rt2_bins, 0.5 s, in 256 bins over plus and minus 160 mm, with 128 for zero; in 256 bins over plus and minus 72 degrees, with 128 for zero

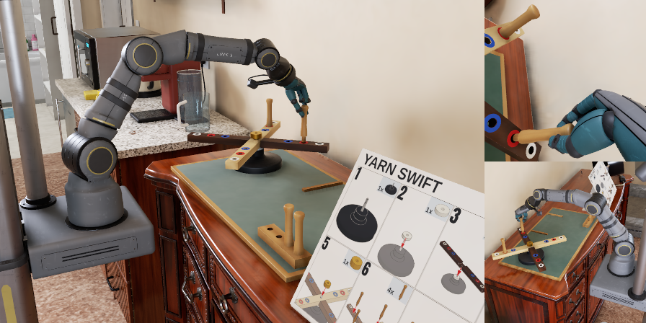R 650 25 182, 25 -25 -94, 84 54 8, 4, tips 14 28 105, 14 51 106, 6 38 53. Base. Camera -118 -1275 565, 38 86 -33, 91 -41 -2

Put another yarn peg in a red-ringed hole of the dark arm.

0 127 127 122 128 128 128 255 128 128 128 128 128 128 128 128 128 128 128 128
